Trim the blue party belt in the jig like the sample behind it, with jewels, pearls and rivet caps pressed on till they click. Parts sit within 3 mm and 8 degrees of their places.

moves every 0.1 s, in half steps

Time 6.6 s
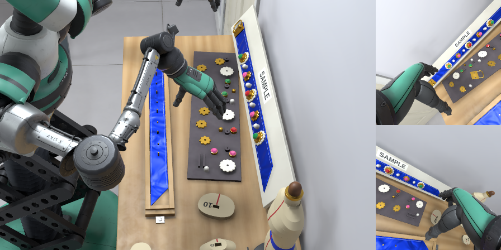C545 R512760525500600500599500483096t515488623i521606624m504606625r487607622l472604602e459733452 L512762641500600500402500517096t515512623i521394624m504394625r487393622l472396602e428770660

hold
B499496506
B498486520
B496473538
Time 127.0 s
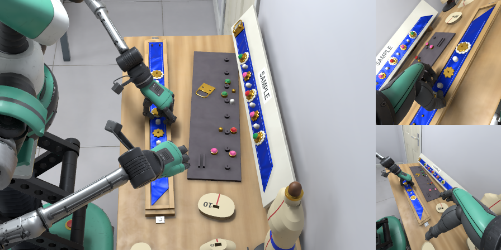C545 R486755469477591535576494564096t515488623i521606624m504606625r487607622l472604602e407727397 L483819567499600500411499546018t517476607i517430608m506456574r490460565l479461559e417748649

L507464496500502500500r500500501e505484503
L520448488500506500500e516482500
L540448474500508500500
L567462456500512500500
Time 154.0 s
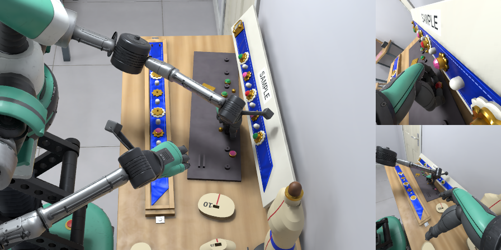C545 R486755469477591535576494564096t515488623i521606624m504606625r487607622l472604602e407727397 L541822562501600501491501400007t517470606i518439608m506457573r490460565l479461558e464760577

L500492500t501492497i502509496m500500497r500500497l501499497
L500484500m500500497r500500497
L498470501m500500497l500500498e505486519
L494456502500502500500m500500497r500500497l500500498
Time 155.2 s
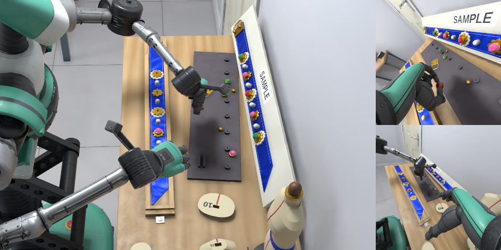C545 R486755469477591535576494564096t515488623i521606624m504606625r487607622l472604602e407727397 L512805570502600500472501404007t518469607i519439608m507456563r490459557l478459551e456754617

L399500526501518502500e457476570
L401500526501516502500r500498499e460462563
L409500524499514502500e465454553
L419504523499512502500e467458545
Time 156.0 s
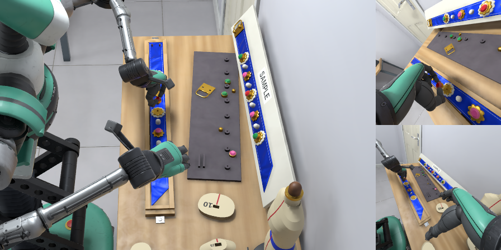C545 R486755469477591535576494564096t515488623i521606624m504606625r487607622l472604602e407727397 L482808579501600500456500410007t518469607i519439608m507455563r490457556l478458551e444744635

L500516500
L500512500
L500506500
hold
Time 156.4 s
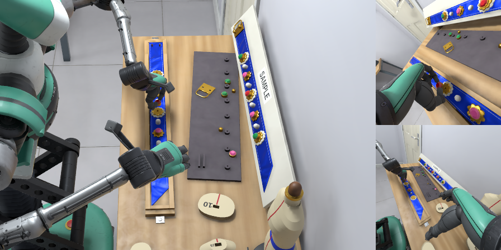C545 R486755469477591535576494564096t515488623i521606624m504606625r487607622l472604602e407727397 L482811579500600500456500410007t518469607i519439608m507455563r490457556l478458551e444745635

hold
L500514500
L500528500
L499528502
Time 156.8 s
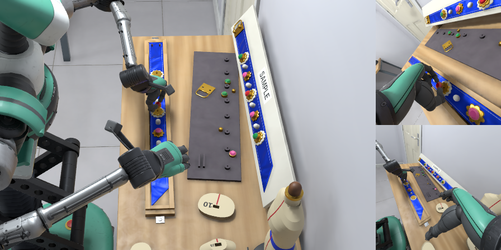C545 R486755469477591535576494564096t515488623i521606624m504606625r487607622l472604602e407727397 L482814579500600500456500410007t518469607i519439608m507455563r490457556l478458551e444747634

L499520502
L498516501
L500512500
L500508500
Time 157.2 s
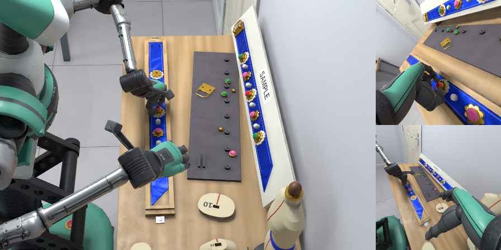C545 R486755469477591535576494564096t515488623i521606624m504606625r487607622l472604602e407727397 L482818579500600500456500410007t518469607i519439608m507455563r490457556l478458551e444748634

L500502500
hold
hold
L500504500t500486492i503515491m500500501r500500501l500500501
L500506500t501477486i504523484
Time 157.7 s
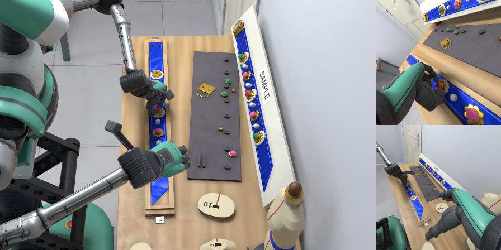C545 R486755469477591535576494564096t515488623i521606624m504606625r487607622l472604602e407727397 L482818579500600500456500410007t518469607i521439608m507455563r490457556l478458551e444748634

L500510500t502474483i503526480
L501516502t504473483i501526480
L499522502i504527480m500500499
L497526503r500500499
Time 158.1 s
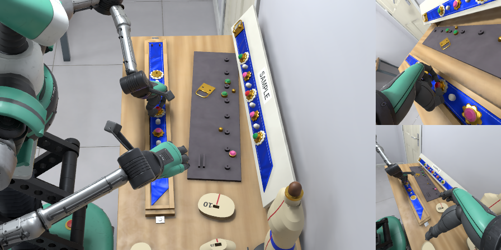C545 R486755469478591535576494564096t515488623i521606624m504606625r487607622l472604602e407727397 L482818578501600500456500410006t516468606i519438608m507455564r490457557l478458551e444749634

L495530505
L495532505
hold
hold
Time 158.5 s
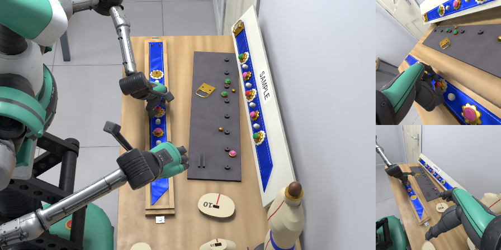C545 R486755469478591535576494564096t515488623i521606624m504606625r487607622l472604602e407727397 L482819578502600500456501410007t516468605i518436606m507456563r490457556l478458551e444749633

L495518505t505474485i506528484m500499500l500500499
L495508505e501494502
L495502505
L495498505
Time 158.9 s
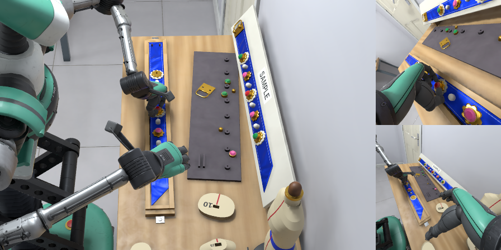C545 R486755469477591535576494564096t515488623i521606624m504606625r487607622l472604602e407727397 L482819579501600500456500410007t517469607i518438607m507455563r490457556l478458551e444748634

L495498504t504473482i506527482
hold
hold
hold
Lt502484492i503515492
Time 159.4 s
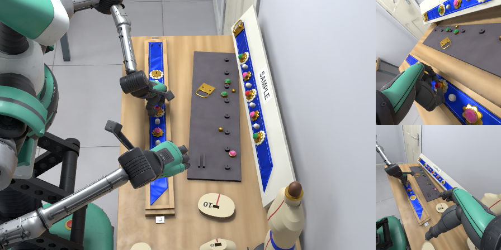C545 R486755469477591535576494564096t515488623i521606624m504606625r487607622l472604602e407727397 L482818579500600500456500410007t517469608i518439608m507455563r490457556l478458551e444748634

Lt499500500i500501500
Lt498501500i498499500
Lt498502500i495497500
Lt500503500i499497500
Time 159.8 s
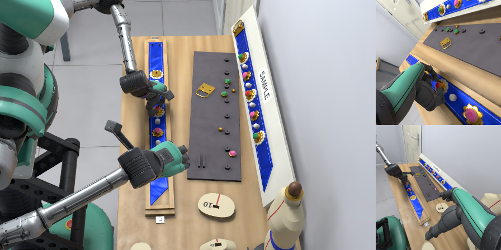C545 R486755469477591535576494564096t515488623i521606624m504606625r487607622l472604602e407727397 L482818579500600500456500410009t517470608i519438608m507455563r490457556l478458551e444748634

Lt500503500i499497500
L500500500t499507500i498493499m500501504r500501504l501501503
Lt499504499m500502507
Lm500502507r500502507l501502506
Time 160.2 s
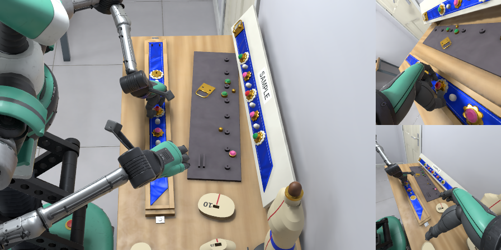C545 R486755469477591535576494564096t515488623i521606624m504606625r487607622l472604602e407727397 L482819579500600500456500410018t517477607i517431608m507456567r490458559l478459553e444748634

Lm500500506l500501504
Lm500500505r499499503l500500503
Lr500500502l500500502
Lr500500502
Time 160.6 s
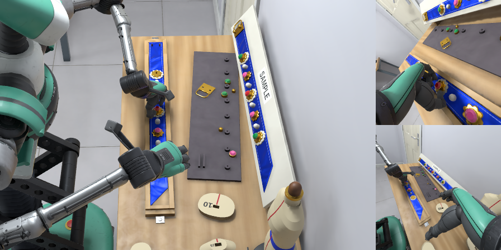C545 R486755469477591535576494564096t515488623i521606624m504606625r487607622l472604602e407727397 L482819579500600500456500410018t516477607i517430607m507457574r490459564l478460558e444748634

hold
L500492500r500501501l501500501
L500480500r500501501
L507466504
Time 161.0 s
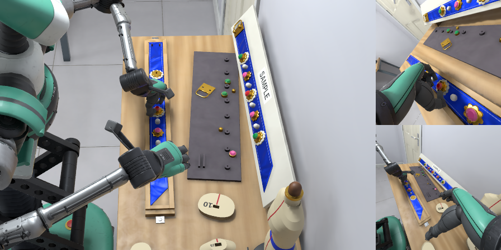C545 R486755469477591535576494564096t515488623i521606624m504606625r487607622l472604602e407727397 L482816579500600500456500410018t516477607i517430607m507457574r490460566l479460559e444748634

L519454509500502500500l500501501
L541456520500504500500
L569468530500506500500
L586482540500508500500e499476504
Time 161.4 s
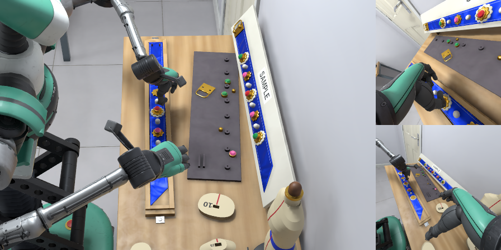C545 R486755469477591535576494564096t515488623i521606624m504606625r487607622l472604602e407727397 L493808584500600500453500412018t516477607i517430607m507457574r490460566l479461560e443743636

L594492544500508500500e504480501
L595498544500508500500e507488496
L595500544499508498500e512494490
L595498544499510498500e515494487
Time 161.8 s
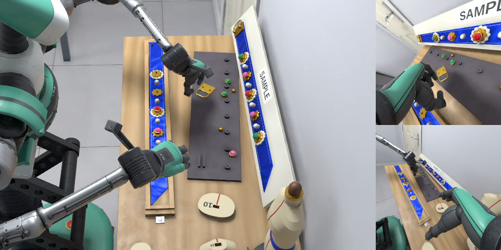C545 R486755469478591535576494564096t515488623i521606624m504606625r487607622l472604602e407726397 L514807593499600500448500415018t516477607i517430607m507457574r490460566l479461560e445740635

L594502544501510498500e518498484
L591504541501508498500e523500479
L581512537499506498500
L562522528499504498500
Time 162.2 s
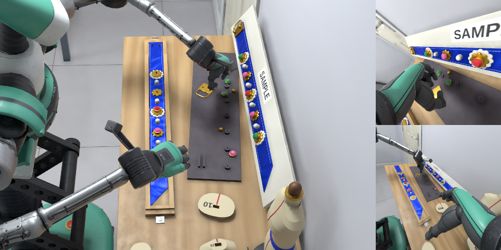C545 R486755469477591535576494564096t515488623i521606624m504606625r487607622l472604602e407727397 L532809601499600500444500417018t516477607i517430607m507457574r490460566l479461560e449740630

L538530516
L517526508501502498500
L505514503
hold
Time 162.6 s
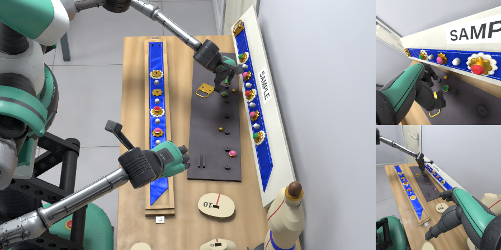C545 R486755469477591535576494564096t515488623i521606624m504606625r487607622l472604602e407727397 L536813603500600501443500418018t516477607i517430607m507457574r490460566l479461560e451743628

hold
hold
hold
L500518500
L499536498
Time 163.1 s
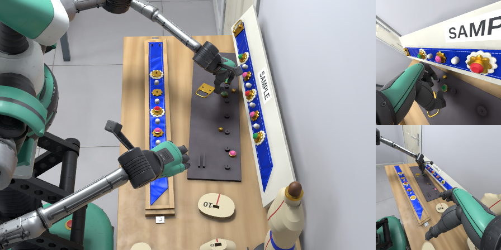C545 R486755469477591535576494564096t515488623i521606624m504606625r487607622l472604602e407727397 L536816603500600500443500418018t516477607i517430607m507457574r490460566l479461560e451743628

L499540498
L500530500
L500522500
L500516500
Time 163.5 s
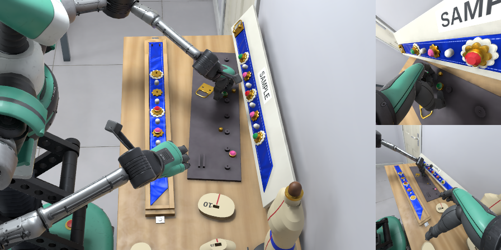C545 R486755469477591535576494564096t515488623i521606624m504606625r487607622l472604602e407727397 L536822602500600501443500418018t516477607i517430607m507457574r490460566l479461560e452746626

hold
hold
hold
Lt501495500i501505500
hold
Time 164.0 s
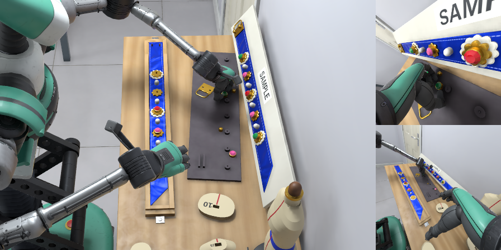C545 R486755469477591535576494564096t515488623i521606624m504606625r487607622l472604602e407727397 L536823602500600500443501418015t517474607i517432608m507457574r490460566l479461560e452747626

Li501505500
Li500505500
Lt500499500i500505501
Lt500498499i500505500
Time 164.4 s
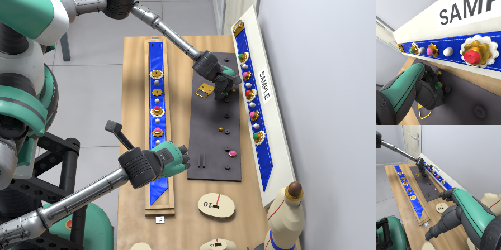C545 R486755469477591535576494564096t515488623i521606624m504606625r487607622l472604602e407727397 L536823602500600500443501418008t517471607i518438608m507457574r490460566l479461560e452747626

Lt500497500i501505500
L498500501t500499500i500501500
Lt500498499i500503498m500500499r500500499l500500499
Lt500495497i501506496m500500497r500500497l501500497
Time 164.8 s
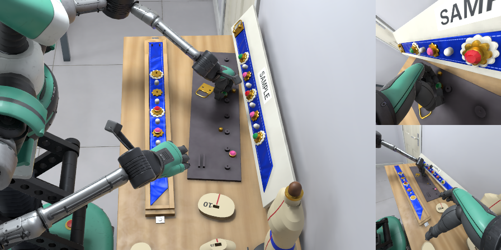C545 R486755469477591535576494564096t515488623i521606624m504606625r487607622l472604602e407727397 L536823602500600500443501418007t517470607i518439608m507457573r490460565l479461559e452747626

Lt501493496i502508495
Lm500500497r500500497l501499497
L500496500t500494497m500500497r500500497l501500497
L500488500m500500497r500500497l500500498
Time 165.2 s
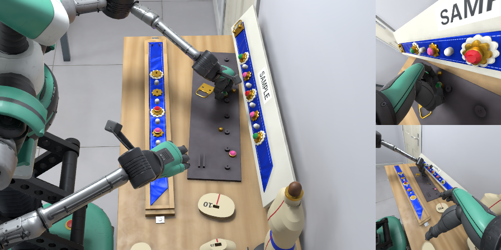C545 R486755469477591535576494564096t515488623i521606624m504606625r487607622l472604602e407727397 L536822602500600500443501418007t518469607i519439608m507457569r490460561l479461555e452747626

L502476499500502500500m500500497r500500497l500500498e501482504
L499462498
L490448488500506500500m500500497r500499497l500499498
L480434474501514502500
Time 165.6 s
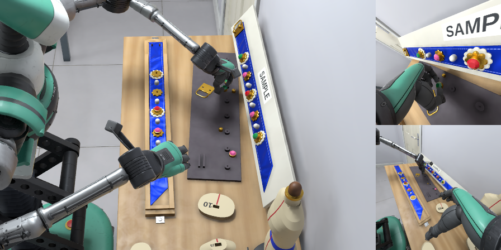C545 R486755469477591535576494564096t515488623i521606624m504606625r487607622l472604602e407727397 L534813601500600501440501420007t518469607i519439608m507456566r491460558l479460553e451743628

L469436455500520500500m500500497l500499498
L452458434500522500500
L442480421501526502500m500499498r499499499l500499499e491488511
L439492417501528502500e495492505
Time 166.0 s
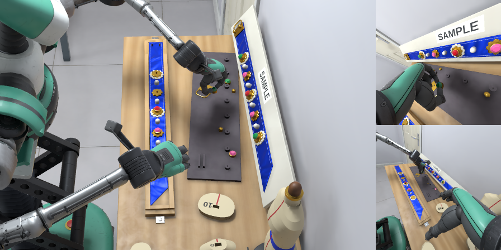C545 R486755469477591535576494564096t515488623i521606624m504606625r487607622l472604602e407727397 L524805587500600501426501432007t518469607i519439608m507456563r490459557l478459551e448739632

L439498415498530501500e497500503
L439500415498532501500i501508496r500498499e500502500
L439500415500532500500e507500494
L439500415501532502500
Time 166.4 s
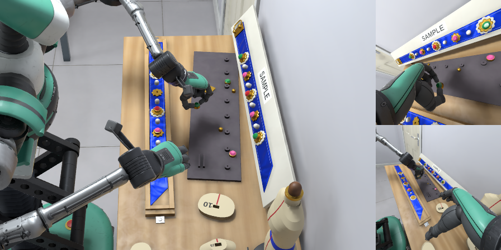C545 R486755469477591535576494564096t515488623i521606624m504606625r487607622l472604602e407727397 L510805569501600501413501451007t518469607i518439608m507456563r490457556l478459551e448739632

L439500415501532502500
L439500415498530501500
L439500415498528501500e522504475
L439500415500528500500e528504467
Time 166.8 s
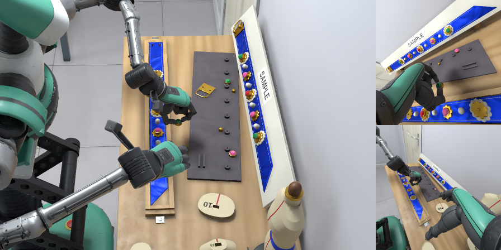C545 R486755469477591535576494564096t515488623i521606624m504606625r487607622l472604602e407727397 L497805551501600501404501472007t518469607i518439608m507456563r490457556l478459551e452740627

L442500419500526500500e528506461
L446502426499520502500e528510459
L457504442499516502500
L468512459500512500500
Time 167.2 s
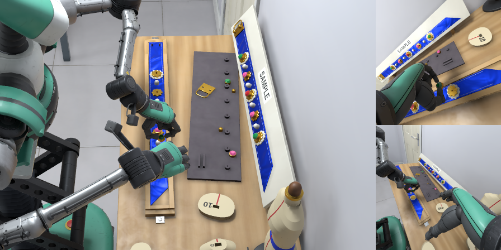C545 R486755469477591535576494564096t515488623i521606624m504606625r487607622l472604602e407727397 L486806537500600500401500486007t518469607i518439608m507456563r490457556l478459551e458742619

L483514476500506500500
L493518491
L499518498
L500516500
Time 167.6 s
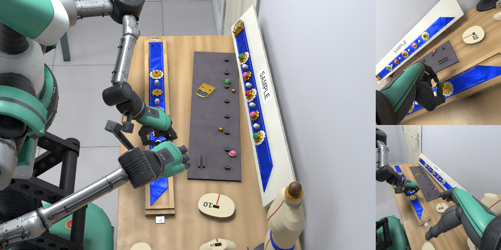C545 R486755469477591535576494564096t515488623i521606624m504606625r487607622l472604602e407727397 L484810535500600500401500487007t518469607i518439608m507456563r490457556l478459551e459745616

L501510502
hold
L500500500
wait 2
L501514502
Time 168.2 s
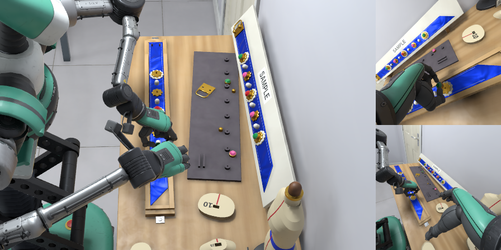C545 R486755469477591535576494564096t515488623i521606624m504606625r487607622l472604602e407727397 L484811535500600500401500487007t518469607i518439608m507456563r490457556l478459551e459746616

L501526502
L500528500
L500520500e501504496
L500516500
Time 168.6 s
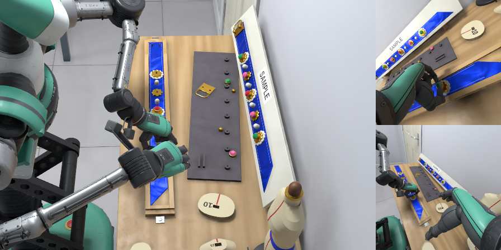C545 R486755469477591535576494564096t515488623i521606624m504606625r487607622l472604602e407727397 L484816535500600500401500487007t518469607i518439608m507456563r490457556l478459551e459748615

L500512500
hold
hold
L498504501t500491495i502511495
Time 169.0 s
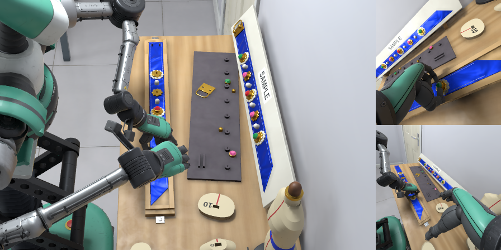C545 R486755469477591535576494564096t515488623i521606624m504606625r487607622l472604602e407726397 L484817535500600500401500487007t518469607i518439608m507456563r490457556l478459551e459748615

L498506501t501482489i504518489m500500501r500500501l500500501
L498510501t502475483i505525482
L498514501i506525482
L501522502t503473482i506527481m500500499r500500499l500500499
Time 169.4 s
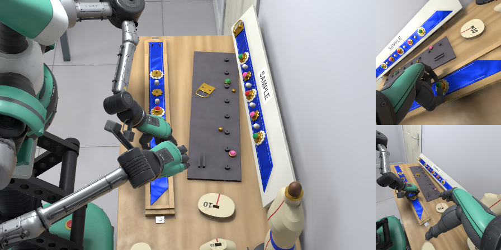C545 R486755469478591535576494564096t515488623i521606624m504606625r487607622l472604602e407726397 L484818535501600500401501487007t518469607i518439608m507456564r490457557l478459552e459749615

L501528502i506527482
L501530502t503473483i506527481
L501532502
hold
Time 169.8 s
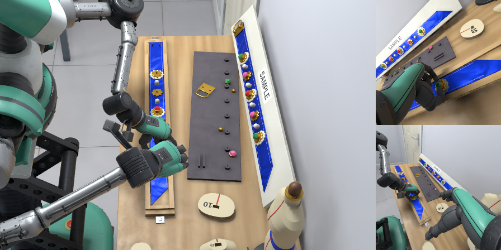C545 R485755469478591535576494564096t515488623i521606624m504606625r487607622l472604602e407726397 L484818535501600500401501488007t518469606i518438607m507456563r490457556l478459551e458749615

hold
L501522502
L501512502
L502506501
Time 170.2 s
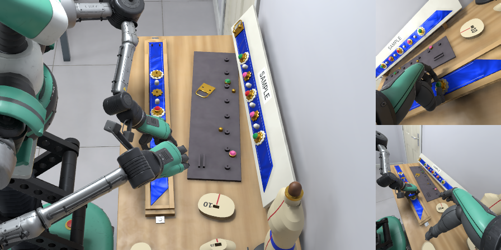C545 R486755469477591535576494564096t515488623i521606624m504606625r487607622l472604602e407727397 L484818535501600500401500488007t518468606i518438607m507456563r490457556l478459551e459749615

L501500502
L501500502
hold
hold
Lt502485492i503515492
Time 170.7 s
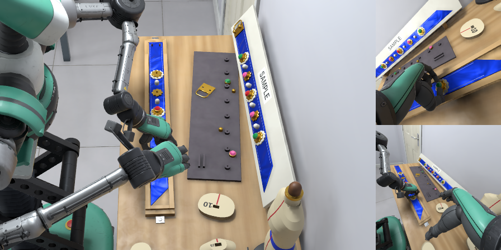C545 R486755469478591535576494564096t515488623i521606624m504606625r487607622l472604602e407727397 L484818535500600500401500487006t518469607i518439608m507456563r490457556l478459551e459749615

Lt500500499i500501500
Lt499501500i499499500
Lt498502500i497498500
L500502500t499503500i499497500
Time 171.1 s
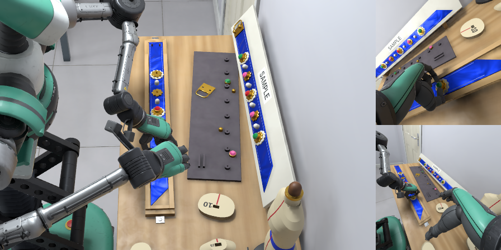C545 R486755469477591535576494564096t515488623i521606624m504606625r487607622l472604602e407727397 L484818535500600500401500487009t518470607i518438608m507456563r490457556l478459551e459749615

Lt500503501i499496500
Lt499507501i498492500m500501504r500500503l500500502
Lt500504500i499494500m500502507r500501504l501501503
Lt499503499m500501509r500502507l501502506
